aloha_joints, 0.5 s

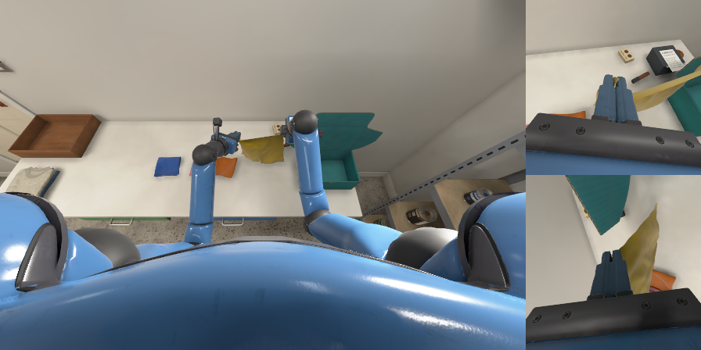R joints -13 17 116 -2 -100 -79, 585 -102 290, 52 9 -85, -85 0 -53, 2. L joints -5 0 121 18 -63 163, 582 111 285, 79 -34 -50, -39 -92 1, 5. Torso joints 786. Base. Head 0 63. Camera 93 0 872, 46 0 -89, 0 -100 0
[-0.086, -0.006, 2.113, 0.311, -1.106, 2.840, 0.05, -0.234, 0.289, 2.020, -0.030, -1.747, -1.381, 0.02, 0.786, 0.000, 0.000, 0.000, 0.000, 1.098]

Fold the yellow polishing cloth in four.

[-0.101, -0.018, 2.044, 0.291, -1.060, 2.824, 0.00, -0.224, 0.264, 1.948, -0.019, -1.683, -1.379, 0.00, 0.786, 0.000, 0.000, 0.000, 0.000, 1.098]
